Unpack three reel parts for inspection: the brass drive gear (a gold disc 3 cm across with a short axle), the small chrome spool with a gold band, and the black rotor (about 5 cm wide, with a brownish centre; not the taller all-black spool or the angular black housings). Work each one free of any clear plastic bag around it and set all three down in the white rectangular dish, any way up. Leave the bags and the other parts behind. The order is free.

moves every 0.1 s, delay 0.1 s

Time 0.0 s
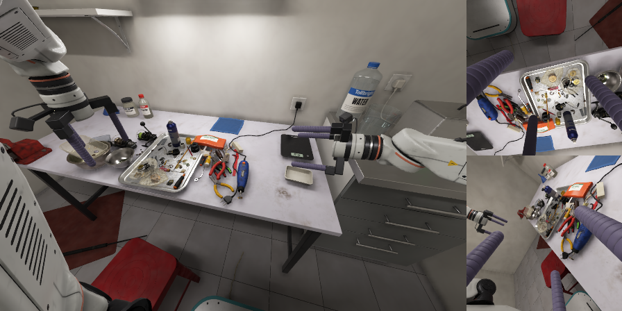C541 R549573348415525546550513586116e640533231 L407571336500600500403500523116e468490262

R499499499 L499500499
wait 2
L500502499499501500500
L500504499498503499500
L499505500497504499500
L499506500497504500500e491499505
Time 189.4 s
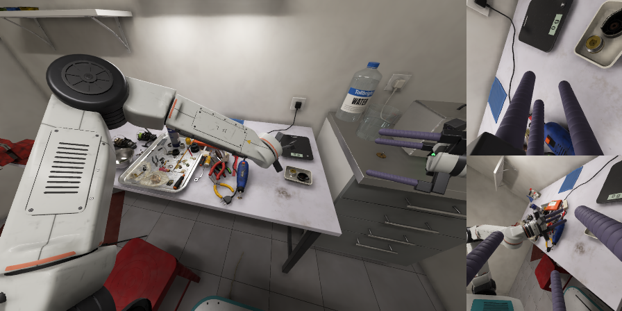C541 R597567333426524563566513574116e651585201 L546611381536562570544555429041e434527323

L452493512501481496500e485494493
L452493512500481496500e486494493
L452493512500481496500e486494493
L452494512500481496500e487495493
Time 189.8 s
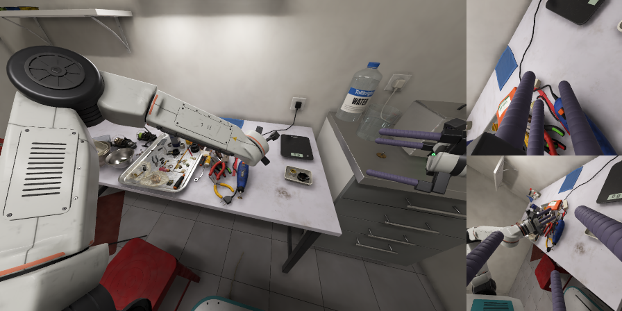C541 R597567333426524563566513574116e651585201 L523607387517559579568551447041e426524319

L452495510500481496500e488495493
L452495508500481495500e488495493
L451495507500481495500e489495492
L451497506500481496500e490496493
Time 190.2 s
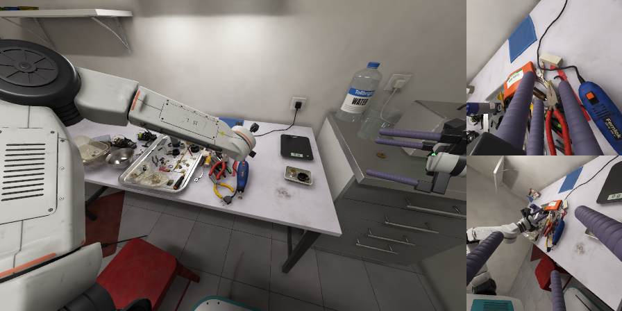C541 R597567333426524563566513574116e651585201 L503605392499558581584545469041e419522316

L451497504500481497500e491496493
L450498502500481498500e492496493
L449499500499480498500e493496493
L449501499499480498500e493496493
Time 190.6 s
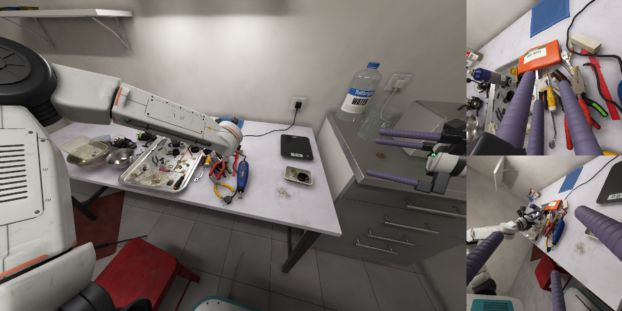C541 R597567333426524563566513574116e651585201 L481604394480559578591540494041e413520312

L448501497499480499500e494496493
L448503495498481499500e494496493
L449503494498481499500e493497494
L448503493499480499500e493498495
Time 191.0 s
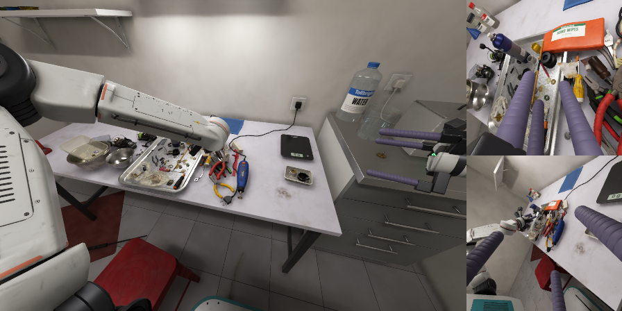C541 R597567333426524563566513574116e651585201 L460605393460561568591537519041e409518308

L449504492499480499500e494499495
L449504491498480499500e494499495
L449504491498481499500e493500495
L450504491499481499500e493501496
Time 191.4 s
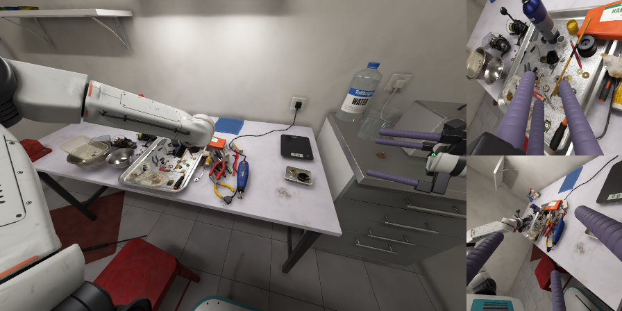C541 R597567333426524563566513574116e651585201 L440607390446563555584536541041e404518305

L451506490499480499500e494502497
L452508489498480498500e494503499
L454511488498481499500e495504501
L457514486499481499500e496505502
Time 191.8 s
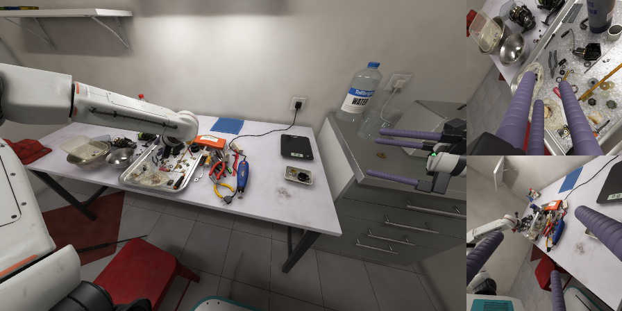C541 R597567333426524563566513574116e651585201 L416610385433566533567535565041e400519302

L459518484499482499500e496507504
L462520484499482499500e496508505
L466520485499483499500
L471518486499486499500
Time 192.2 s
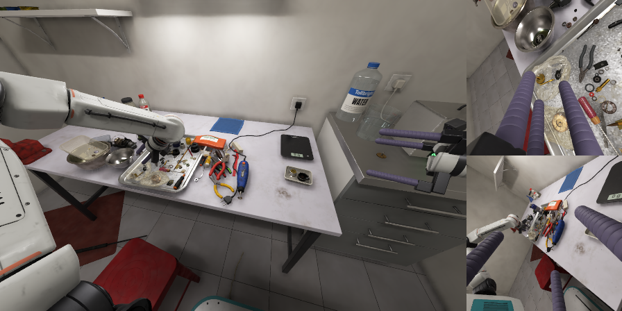C541 R597567333426524563566513574116e651585201 L398618379428568512547535581041e397521303

L478513489499489499500
L484509492499492499500
L492505495
L497501498500499500500
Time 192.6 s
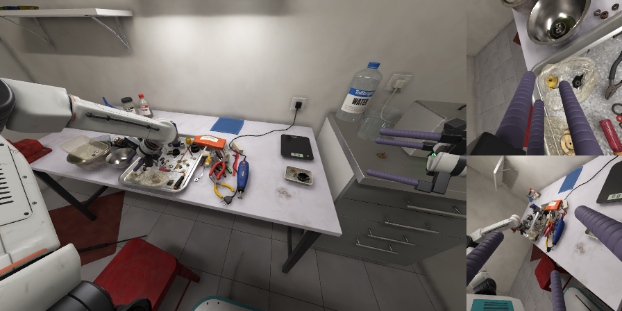C541 R597567333426524563566513574116e652585201 L388624375428569498533536587041e396524304

L500499499
hold
hold
hold
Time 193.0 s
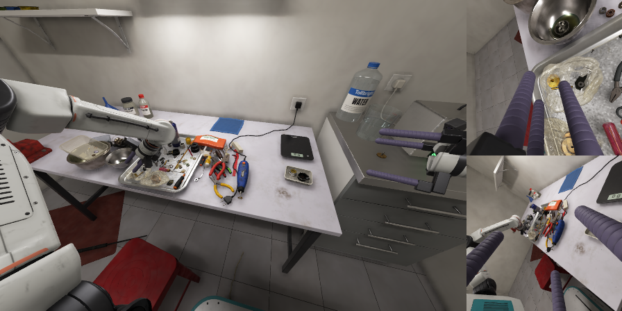C541 R597567333426524563566513574116e651585201 L388625374428569498532536588041e396524304

L498506500501493499476e504507509
L496513501501486497500
L496516502500483496500
L496514502500484497500
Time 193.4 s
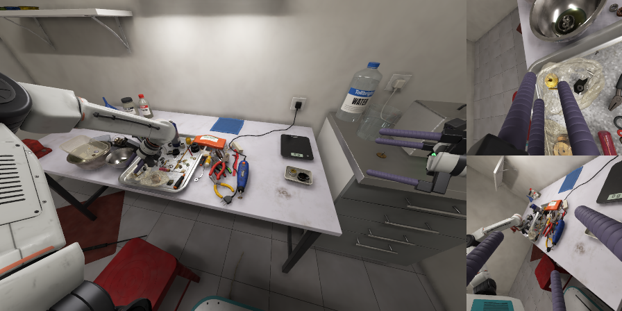C541 R597567333426524563566513574116e652585201 L387628375431571488520535592028e398526307

L496512500501489498500
L496510499501495499500
L496509498
L497509498
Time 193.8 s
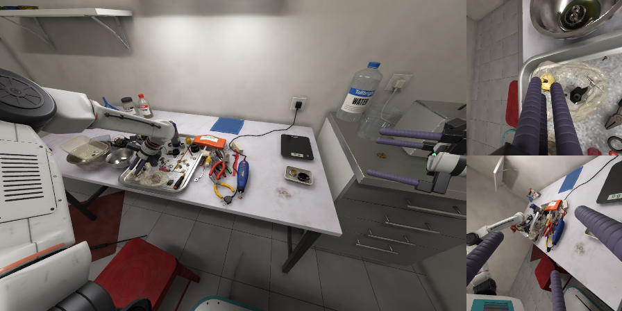C541 R597567333426524563566513574116e652585201 L385634375435573479508534594017e401530312

L496508498500500500500
L494505498e494506501
L493502497
L492501496
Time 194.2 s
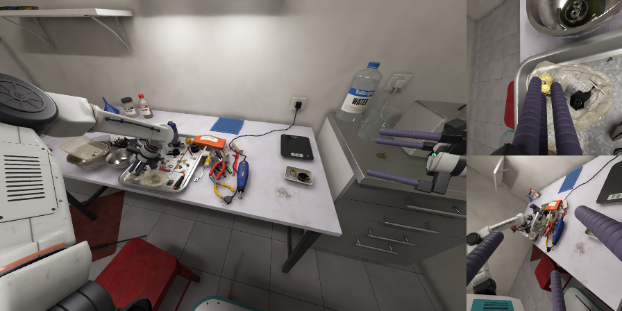C541 R597567333426524563566513574116e651585201 L383637374435573479508534594017e399532313

L492500497
L492499497
L492499497
L493500497
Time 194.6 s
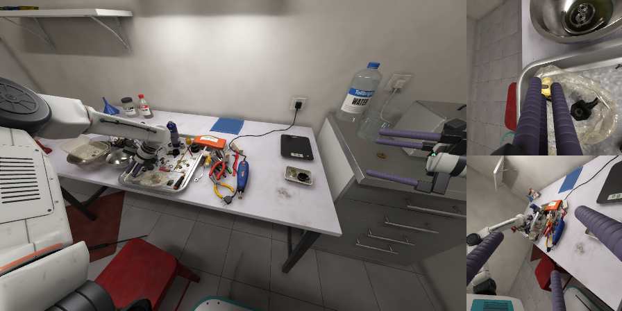C541 R597567333426524563566513574116e651585201 L381637373435573479508534594017e397532311

L495500498
hold
hold
hold
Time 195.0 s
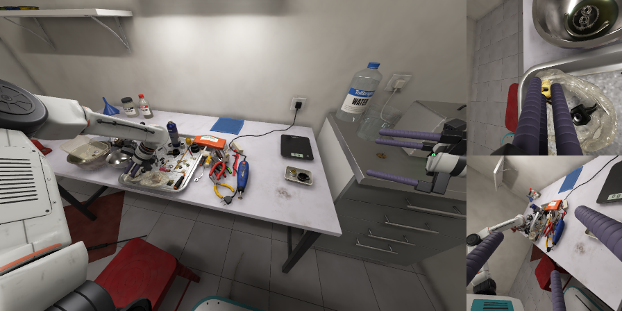C541 R597567333426524563566513574116e652585201 L379638373435573479508534594017e396532311

hold
hold
hold
hold
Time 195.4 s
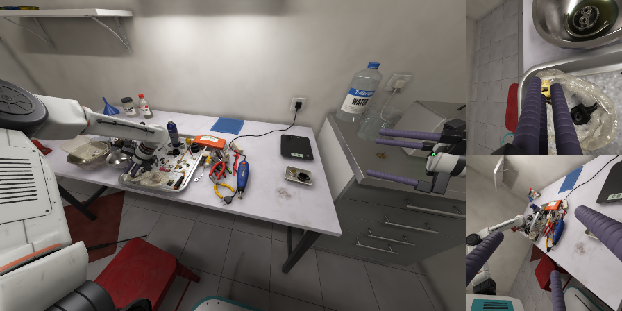C541 R597567333426524563566513574116e652585201 L379638373435573479508534594017e396532311

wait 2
L498499498500501500500
L497499498500502500500
L496499498500503500500
L496499497500503500500
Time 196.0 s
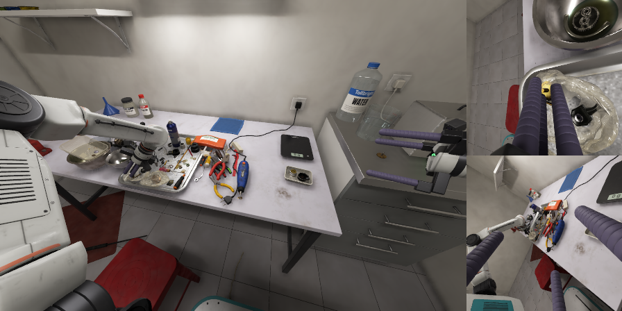C541 R597567333426524563566513574116e652585201 L378637373434573480510534593017e395532310

L496499497500503500500
L497499497500503500500
L497499498500503500500
L496499498500503500500
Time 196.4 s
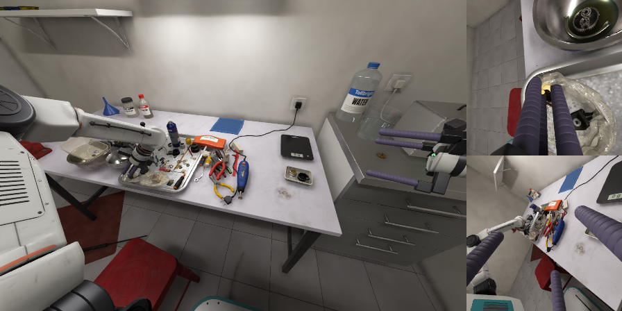C541 R597567333426524563566513574116e652585201 L377637372433573484515534593017e393532308

hold
hold
L499500499
hold
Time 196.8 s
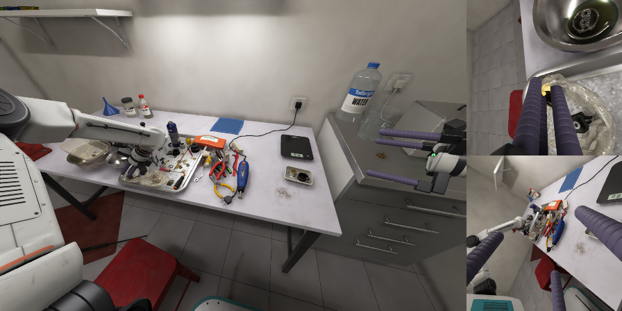C541 R597567333426524563566513574116e652585201 L376637372433573485516534592017e392532307

hold
hold
hold
hold
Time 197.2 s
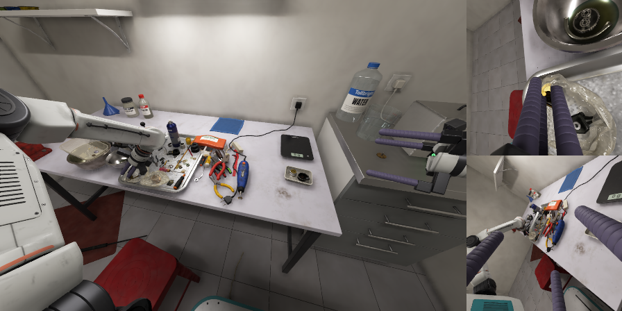C541 R597567333426524563566513574116e652585201 L376637371433573485516534592017e392532307

hold
hold
hold
hold
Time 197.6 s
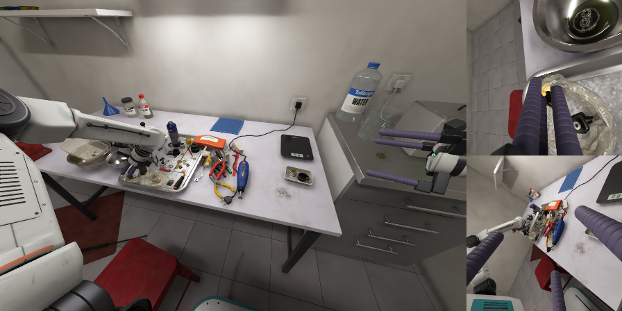C541 R597567333426524563566513574116e652585201 L376637371433573485516534592017e392532307

hold
hold
L500499499500500500491
L499500499500500500491
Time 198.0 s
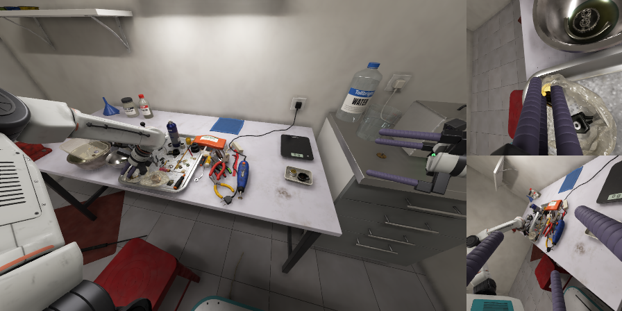C541 R597567333426524563566513574116e652585201 L376637371433573485516534592017e392532307

L499500499500500500491
L499500499500500500495
L499500499500500500495
L499500499500500500495
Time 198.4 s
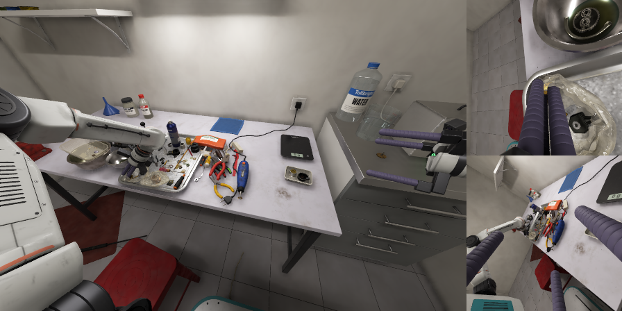C541 R597567333426524563566513574116e651585201 L376637371433573485516534592009e392532307

hold
hold
hold
hold
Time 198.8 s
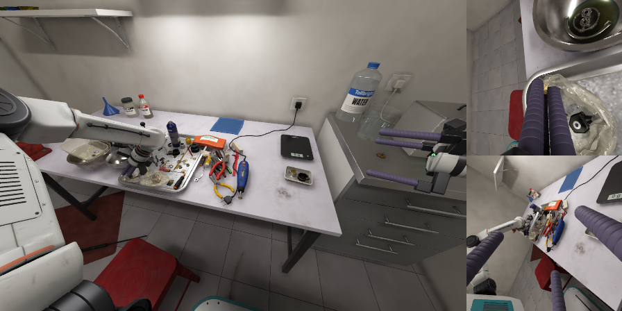C541 R597567333426524563566513574116e651585201 L376637371433573485516535592009e392532307

hold
hold
hold
hold
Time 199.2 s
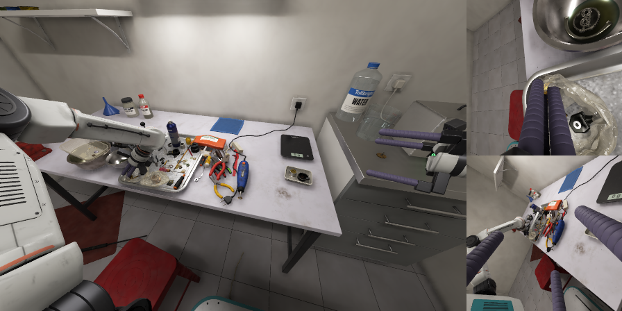C541 R597567333426524563566513574116e651585201 L376637371433573485516535592009e392532307

hold
hold
hold
hold
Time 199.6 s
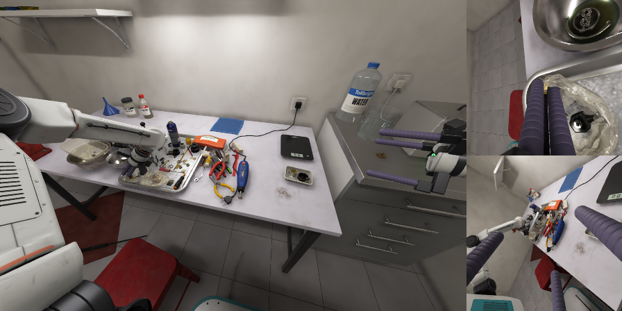C541 R597567333426524563566513574116e651585201 L376637371433573485516535592009e392532307

hold
L501501499
L503501499
L506501499
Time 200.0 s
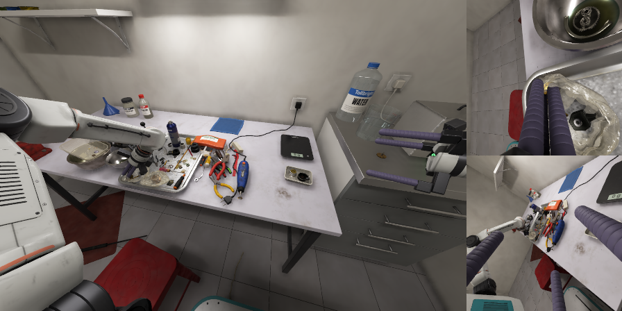C541 R597567333426524563566513574116e652585201 L376638371433573485516535592009e392532307

L507501499
L507500499e501502502
L506500500
L504499500
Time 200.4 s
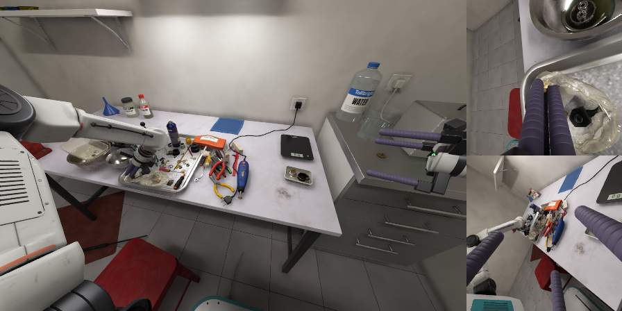C541 R597567333426524563566513574116e651585201 L379638371433573485516535592009e393532308

hold
hold
hold
hold
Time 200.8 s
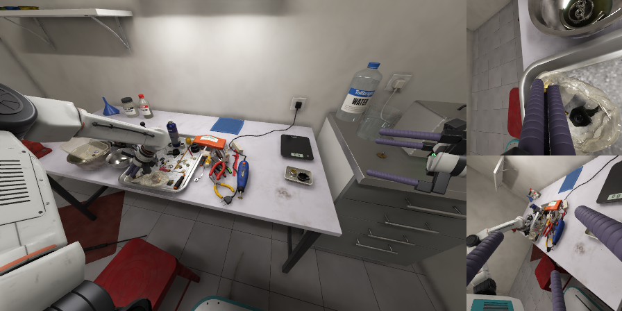C541 R597567333426524563566513574116e652585201 L380638371433573485516535592009e393532309

hold
L500500499501500500510
L500499499501500500509
hold
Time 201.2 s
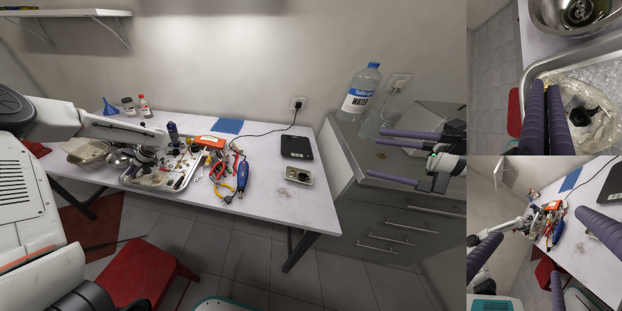C541 R597567333426524563566513574116e652585201 L380638371433573485516534593009e393532308

hold
hold
hold
hold
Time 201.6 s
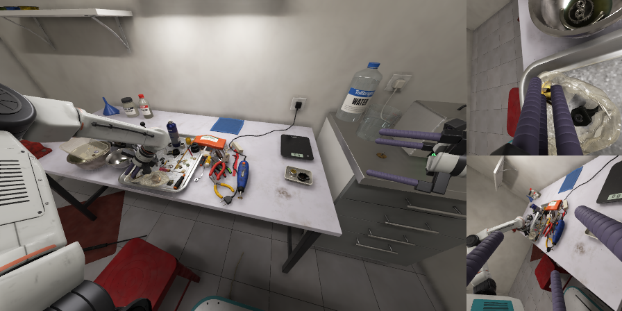C541 R597567333426524563566513574116e652585201 L380638371433573485516534593018e393531308

hold
L498499499
L496499499
L494499499
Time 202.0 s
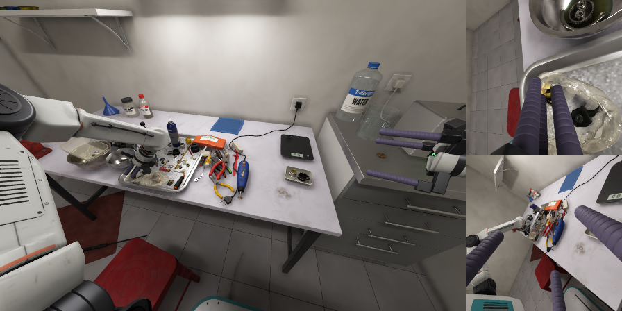C541 R597567333426524563566513574116e652585201 L380638371433573485516534593018e393531308

L494499499
L494498499
L493498498
L493499498
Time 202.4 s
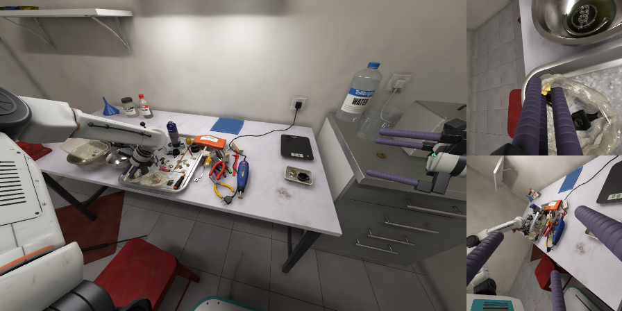C541 R597567333426524563566513574116e652585201 L377637371433573485516534593018e392532307

L494499498
L495499499
hold
hold
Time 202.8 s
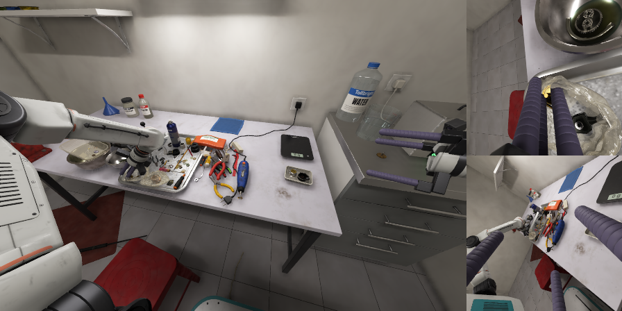C541 R597567333426524563566513574116e652585201 L375637371433573485516534593018e391532306

L500499499
hold
hold
hold
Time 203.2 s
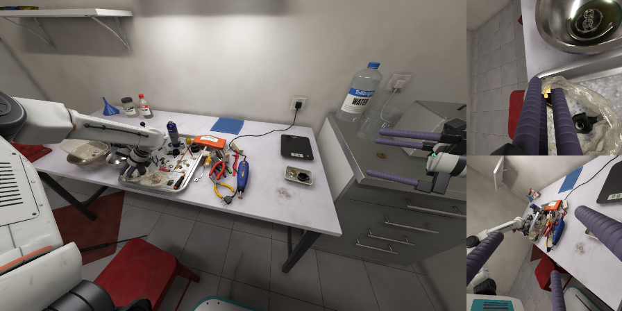C541 R597567333426524563566513574116e652585201 L375637371433573485516534593018e391532306

hold
hold
hold
hold
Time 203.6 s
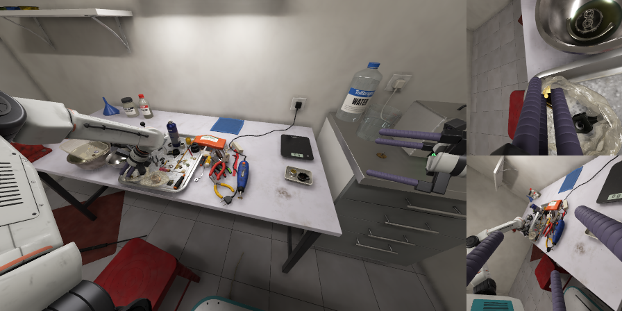C541 R597567333426524563566513574116e652585201 L375637371433573485516534593018e391532306

hold
hold
hold
hold
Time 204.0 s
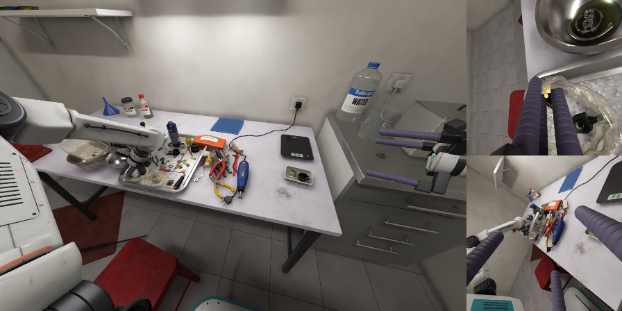C541 R597567333426524563566513574116e652585201 L375637371433573485516534593018e391532306

hold
L500499499500500499491
L500499499500500499491
L499500499500500500492
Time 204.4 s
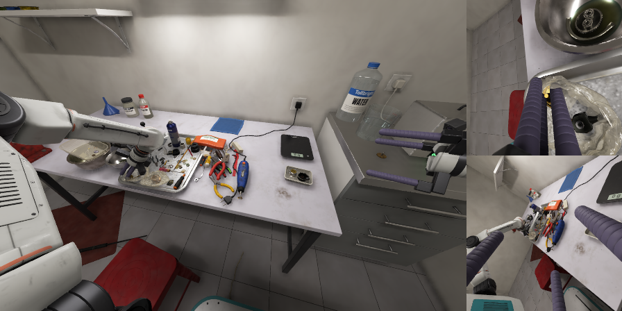C541 R597567333426524563566513574116e652585201 L375637371434573485517534593010e390532306

L499500499500500500495
L499499499500500500495
L499499499500500500495
hold
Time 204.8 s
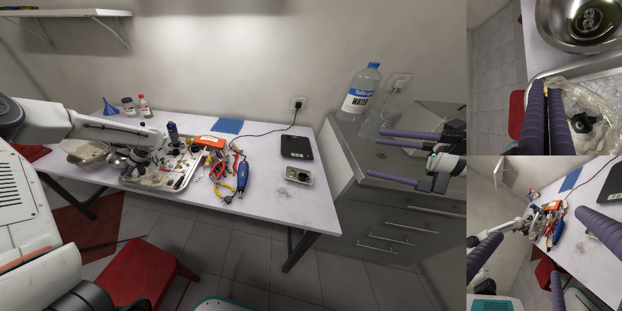C541 R597567333426524563566513574116e652585201 L375637371433573485517534593009e390532306

L500500499
hold
hold
hold
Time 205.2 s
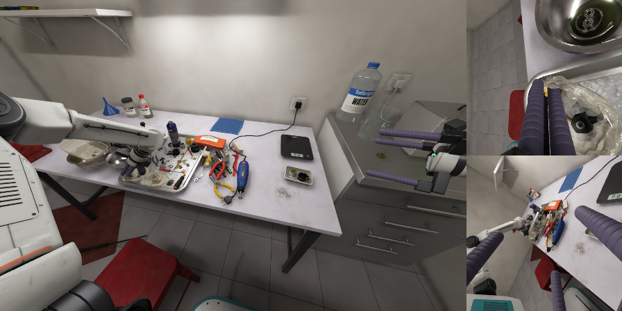C541 R597567333426524563566513574116e652585201 L375637371433573485517534593009e390532306

hold
hold
hold
L500500499
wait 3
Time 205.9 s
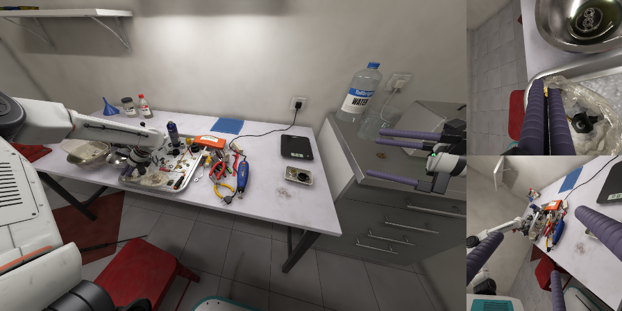C541 R597567333426524563566513574116e652585201 L375637371433573485517534593009e390532306

L500498499
L501496499
L502495500
L503494500
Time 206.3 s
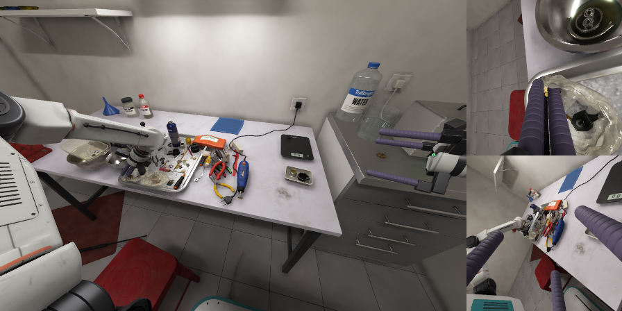C541 R597567333426524563566513574116e652585201 L375637371433573485517534593009e391531306

L505493500
L507493500
L508493500e504499503
L508492500
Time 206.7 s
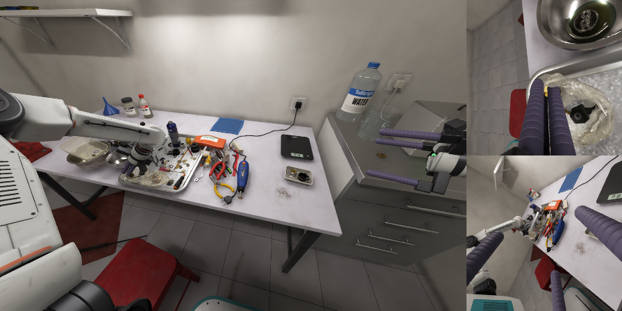C541 R597567333426524563566513574116e652585201 L378634371433573485517534593009e392530306

L507491500
L508489501
L508489501
L506491500
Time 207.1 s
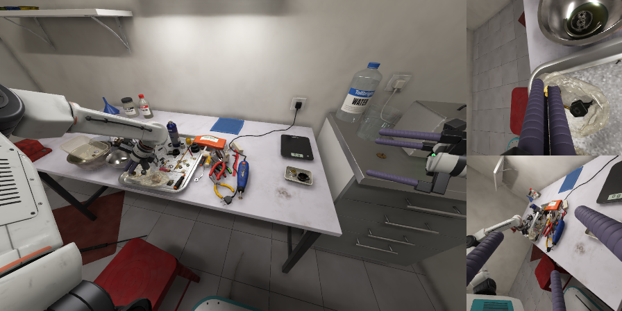C541 R597567333426524563566513574116e652585201 L381631371433573485517534593009e394528306

L503495500
hold
hold
hold
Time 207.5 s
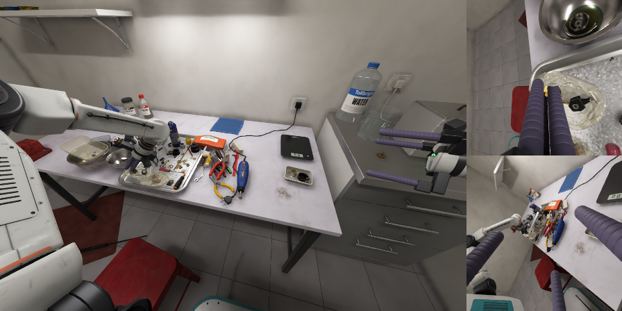C541 R597567333426524563566513574116e651585201 L383629372433573485517534593009e395526306

L501500499501501495500
L502501500502502489500
L502501499503503486500e469511480
L503502499503503485500
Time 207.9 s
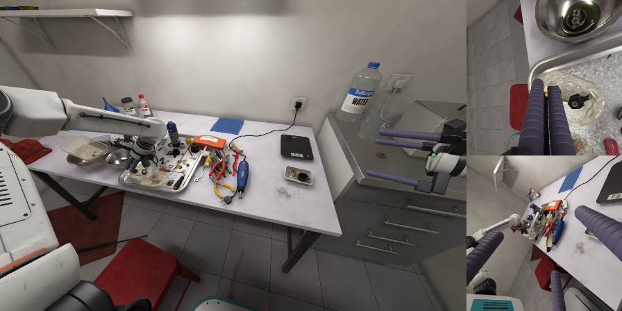C541 R597567333426524563566513574116e651585201 L384629372439578487521531593009e390527302

L504502500503503484500
L504501501503503483500
L504502500503504482500
L504502499503504483500e472526480
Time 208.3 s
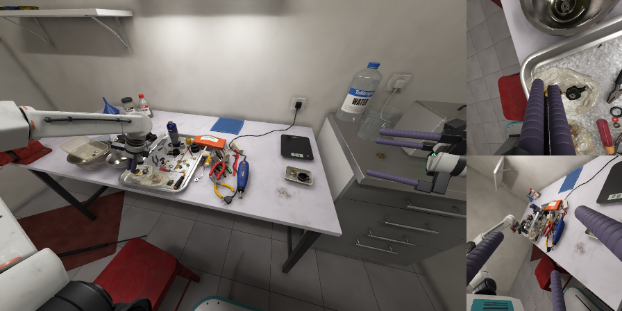C541 R597567333426524563566513574116e652585201 L386630372459591493531521593009e377534293

L506500500502502490500e485517491
L508497501
L509495501
L508494501
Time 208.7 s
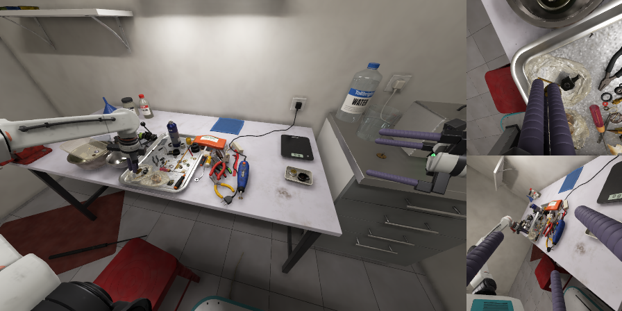C541 R597567333426524563566513574116e652585201 L388631373474597497537513592009e370541287

hold
L500498499
hold
hold
